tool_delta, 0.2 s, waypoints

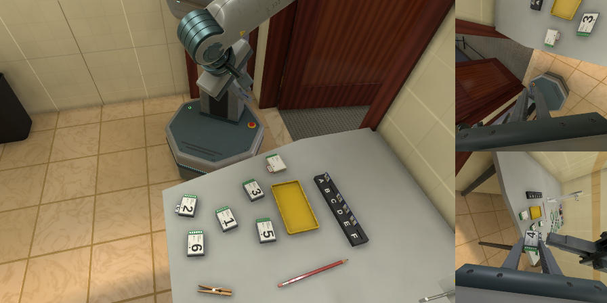R 39 504 632, 15 54 -83, -21 -80 -56, 39. L 43 470 574, 32 83 46, -58 56 -59, 16. Camera 654, 1 78 62, 100 -1 0

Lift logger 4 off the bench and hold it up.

R500500500500500500487 L499500512499499500500
